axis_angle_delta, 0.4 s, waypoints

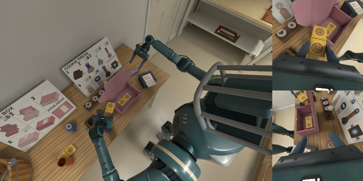R 600 -159 198, -4 74 -67, 100 6 0, 76. L 477 233 134, 39 -59 -70, -84 -54 -1, 54. Base. Camera 191 314 1002, 28 -35 -89, -72 -69 5

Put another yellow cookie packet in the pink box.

right position: 0.0 0.0 0.0; rotation: 0.96 0.22 0.17 0.1
left position: 1.8 -6.1 0.8; rotation: 0.02 0.04 -1.00 29.0; gripper: 4.9
base: 0.0 0.0 0.0
